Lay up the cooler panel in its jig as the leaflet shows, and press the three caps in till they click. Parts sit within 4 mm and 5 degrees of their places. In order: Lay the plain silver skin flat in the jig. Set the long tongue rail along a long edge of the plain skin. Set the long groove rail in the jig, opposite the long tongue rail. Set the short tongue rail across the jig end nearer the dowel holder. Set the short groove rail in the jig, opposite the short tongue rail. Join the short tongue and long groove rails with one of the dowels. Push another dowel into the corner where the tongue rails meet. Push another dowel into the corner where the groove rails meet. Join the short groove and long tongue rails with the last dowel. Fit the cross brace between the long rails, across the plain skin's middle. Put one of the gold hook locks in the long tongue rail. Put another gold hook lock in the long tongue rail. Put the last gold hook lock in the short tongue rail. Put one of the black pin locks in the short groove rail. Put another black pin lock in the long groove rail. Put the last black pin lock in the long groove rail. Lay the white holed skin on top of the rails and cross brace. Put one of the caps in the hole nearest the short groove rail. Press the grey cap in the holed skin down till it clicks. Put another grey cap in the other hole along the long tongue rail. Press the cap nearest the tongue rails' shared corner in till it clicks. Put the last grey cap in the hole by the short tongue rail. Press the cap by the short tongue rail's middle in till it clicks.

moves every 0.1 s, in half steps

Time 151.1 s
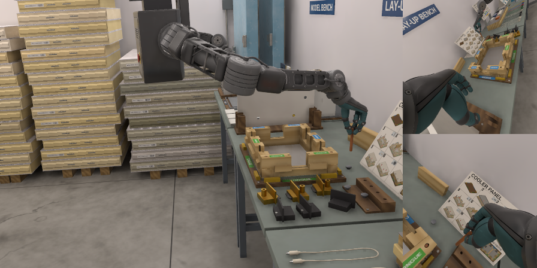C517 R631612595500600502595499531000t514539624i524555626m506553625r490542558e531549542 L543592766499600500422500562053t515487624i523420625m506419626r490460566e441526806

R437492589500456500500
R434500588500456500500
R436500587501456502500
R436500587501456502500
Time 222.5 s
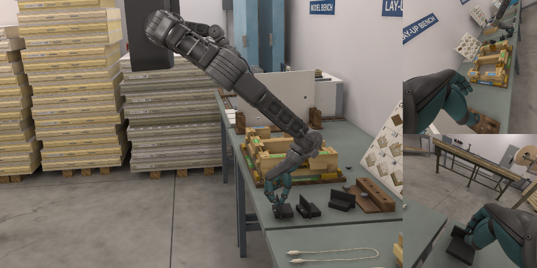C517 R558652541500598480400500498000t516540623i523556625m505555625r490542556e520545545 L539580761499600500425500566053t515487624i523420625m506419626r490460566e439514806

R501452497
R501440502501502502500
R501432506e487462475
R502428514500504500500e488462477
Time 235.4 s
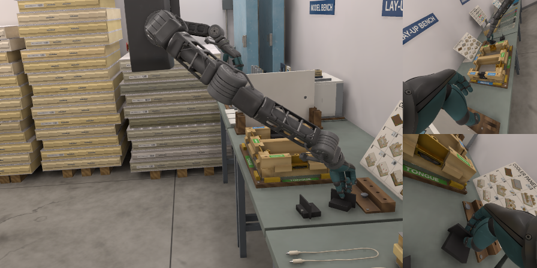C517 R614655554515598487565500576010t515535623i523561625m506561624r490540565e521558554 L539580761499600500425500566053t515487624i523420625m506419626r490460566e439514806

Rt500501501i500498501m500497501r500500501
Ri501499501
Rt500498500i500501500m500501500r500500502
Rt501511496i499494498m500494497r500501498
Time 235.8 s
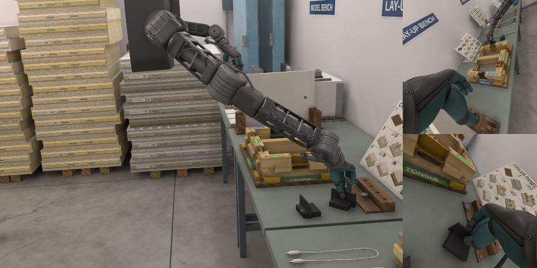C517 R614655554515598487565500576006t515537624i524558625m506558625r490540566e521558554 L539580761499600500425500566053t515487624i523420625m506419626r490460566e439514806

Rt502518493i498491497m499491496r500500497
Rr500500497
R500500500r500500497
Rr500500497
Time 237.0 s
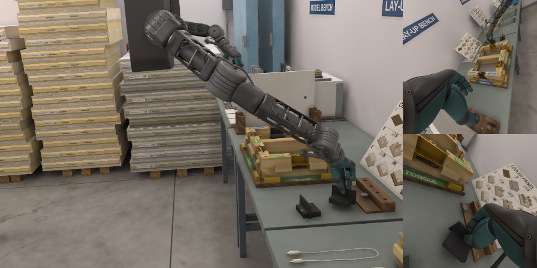C517 R614650554515598487565500576000t516541622i523557625m506556624r490542556e520553549 L539580761499600500425500566053t515487624i523420625m506419626r490460566e439514806

R501440502502502499500
R500432504
R500430511500502500500
R502430523500504500500
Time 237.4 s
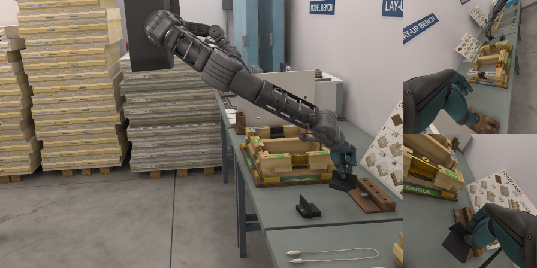C517 R614638554515598487566500575000t516541622i523557625m506556624r490542556e516544541 L539580761499600500425500566053t515487624i523420625m506419626r490460566e439514806

R502434545501508502500
R502440565501512502500
R504456583500514500500
R504472599502518499500e519472505
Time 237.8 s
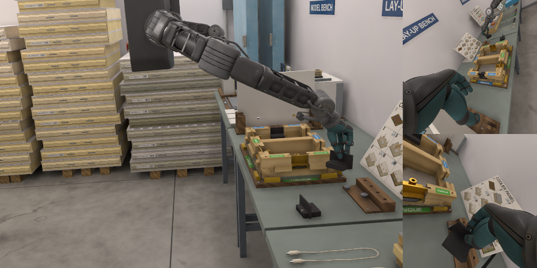C517 R615624568514598485572501569000t516541622i523557625m506556624r490542556e516535537 L539580761499600500425500566053t515487624i523420625m506419626r490460566e439514806

R504486608503520501500
R504494608501520502500t500514495i499492497r500501499
R504500608500520500500
R506500607500520500500
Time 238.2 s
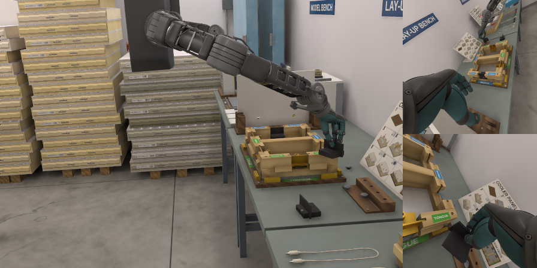C517 R615622591511598484581501558000t515541623i523557625m506556624r490543555e522535542 L539580761499600500425500566053t515487624i523420625m506419626r490460566e439514806

R504500608500520500500
R506498607500520500500
R504498608500518500500
R506498607500518500500e540524561
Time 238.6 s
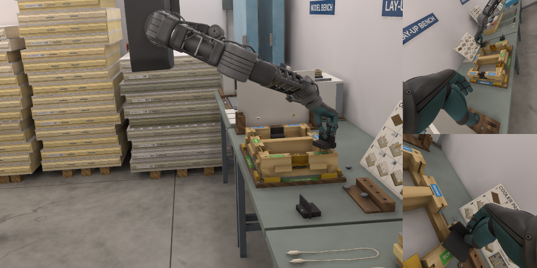C517 R616622611508598482588501547000t515541623i523557625m506556624r490543555e530542552 L539580761499600500425500566053t515487624i523420625m506419626r490460566e439514806

R503498606500520500500e541522569
R503498606500520500500e540524576
R504500608500520500500e536526582
R506498607500520500500e535522589
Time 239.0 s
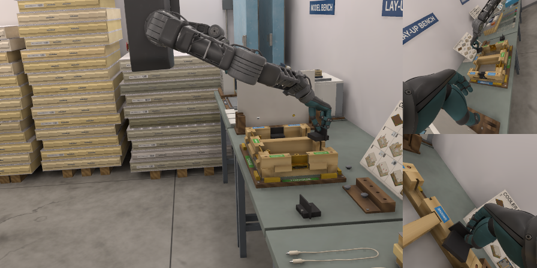C517 R616622634505598481594501533000t515541623i523557625m506556624r490543555e539547569 L539580761499600500425500566053t515487624i523420625m506419626r490460566e439514806

R506496607499518498500e531518596
R505496605499518498500e525518601
R503498606500518500500e522512609
R503500606500518500500e517508617
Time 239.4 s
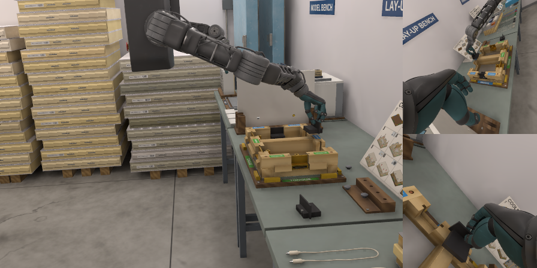C517 R617622657502598481598501519000t515541623i523557625m506556624r490543555e544550591 L539580761499600500425500566053t515487624i523420625m506419626r490460566e439514806

R504498603499518498500e507504619
R502500593499518498500e498502615
R501506563500512500500
R502514530
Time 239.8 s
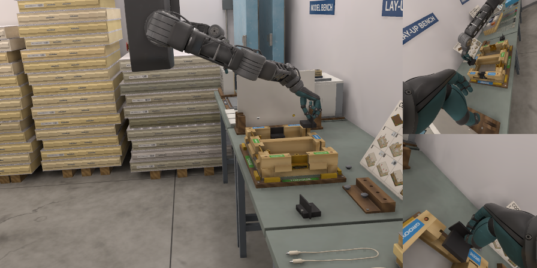C517 R618623680499598480600502505000t515541623i523557625m506556624r490543555e544551613 L539580762499600500425499566053t515487624i523420625m506419626r490460566e439514806

R501516508
R500510504499500498500
R499504503
R501502502
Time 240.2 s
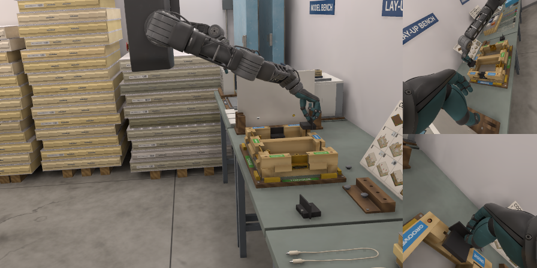C517 R618625681500598480600501505000t515541623i523557625m506556624r490543555e544552617 L539580761499600500425500566053t515487624i523420625m506419626r490460566e439514806

R500502500
hold
hold
R500500500500502500500
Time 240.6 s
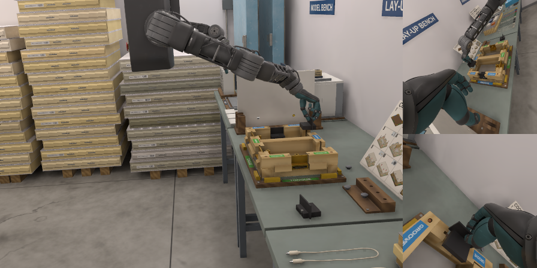C517 R618625681500598480600501505000t515541623i523557625m506556624r490543555e543552617 L539580761499600500425500566053t515487624i523420625m506419626r490460566e439514806

hold
hold
R493506499501492497500
R488514499500488496500
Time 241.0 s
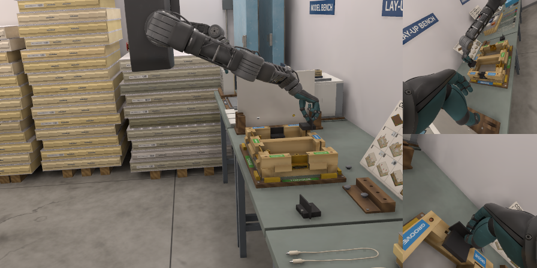C517 R617626681501598480600500508000t515541623i523557625m506556624r490543555e543552616 L539580761499600500425500566053t515487624i523420625m506419626r490460566e439514806

R490518498501490497500
R496514502
R500510500
R500510500
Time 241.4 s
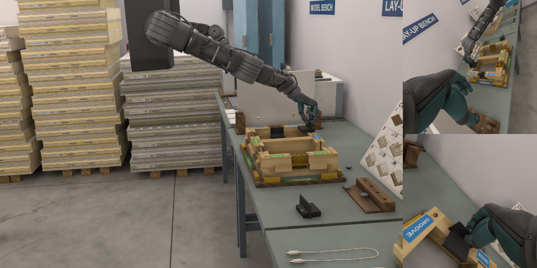C517 R616629681503598481599499511000t515541623i523557625m506556624r490543555e543554614 L539580761499600500425500566053t515487624i523420625m506419626r490460566e439514806

hold
R500504500
hold
hold
R498500501
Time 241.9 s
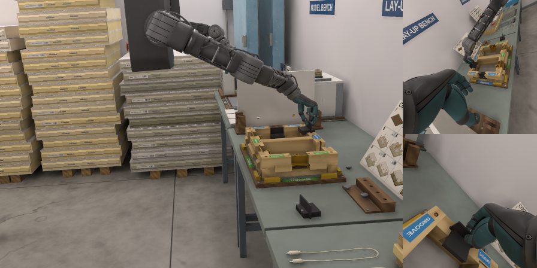C517 R616630681503598481599499511000t515541623i523557625m506556624r490543555e542554614 L539580761499600500425500566053t515487624i523420625m506419626r490460566e439514806

hold
R500500500
hold
R500502500
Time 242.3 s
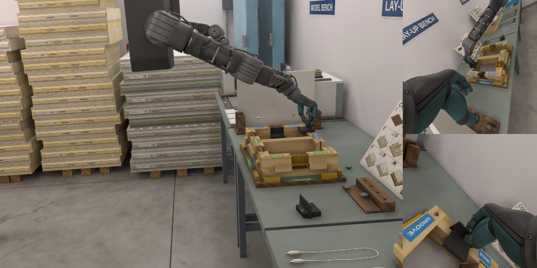C517 R616630681503598481599499511000t515541623i523557625m506556624r490543555e542554614 L539580761499600500425500566053t515487624i523420625m506419626r490460566e439514806

R500510500
R500524500t499514495i499491497
R500536500
R500542500
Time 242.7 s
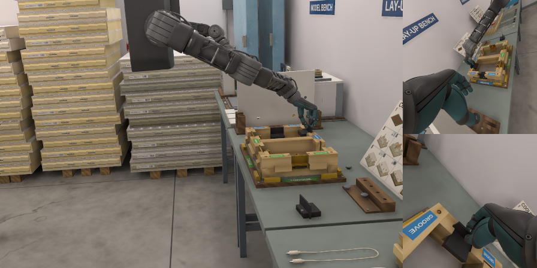C517 R616635681503598481599499511000t515541623i523556625m506556624r490543555e541556617 L539580761499600500425500566053t515487624i523420625m506419626r490460566e439514806

R500536500
R500524500499498498500
R502512499
R500508500500500500500
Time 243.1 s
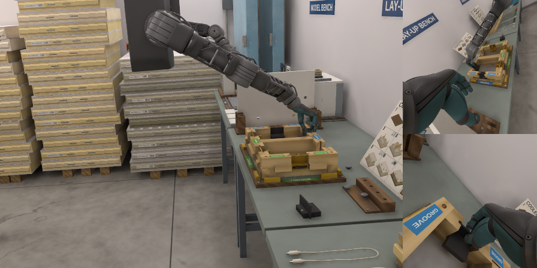C517 R616641681503598480599499511000t515541623i523556625m506556624r490543555e539558620 L539580761499600500425500566053t515487624i523420625m506419626r490460566e439514806

hold
R500502500t500511495i499493497m500494497
Rt500504499i500498499m500498499
Rt500499500i500501500m500501500
Rt500497500i500503500m500503500
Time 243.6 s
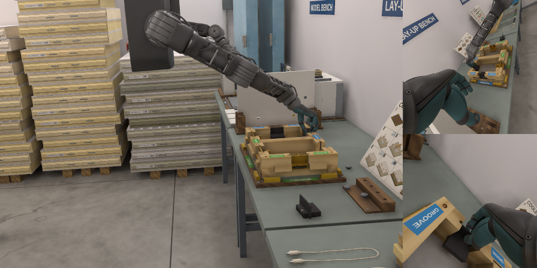C517 R616642681503598480599499511003t515540624i523558625m506557625r490543555e539558620 L539580761499600500425500566053t515487624i523420625m506419626r490460566e439514806

Rt500495500i500505500m500505500
Rt500490500i500508500m500507500r500498504
Rt500492501i500505501m500505501r500497506
Rr500497507
